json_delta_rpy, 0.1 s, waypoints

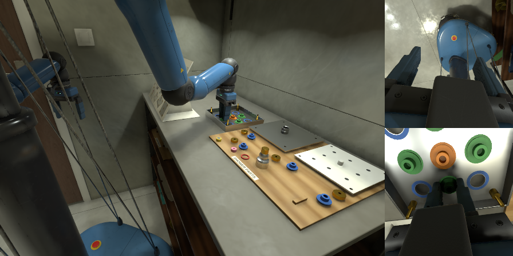R 519 -363 25, 0 0 -100, -75 -66 0, 27. L 242 261 46, 0 0 -100, 25 -97 0, 94. Base. Camera -293 -485 377, 84 29 -46, 33 -94 1

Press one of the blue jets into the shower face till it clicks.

{"right": {"position": {"x": 0.0, "y": 0.0, "z": 40.0}, "rotation": {"roll": 0.0, "pitch": 0.1, "yaw": 0.0}, "grip": 0.32}, "left": {"position": {"x": 0.4, "y": -0.3, "z": -1.2}, "rotation": {"roll": 0.2, "pitch": -0.2, "yaw": -0.4}}, "base": {"forward": -0.1, "left": 0.1, "turn_left": 0.0}}
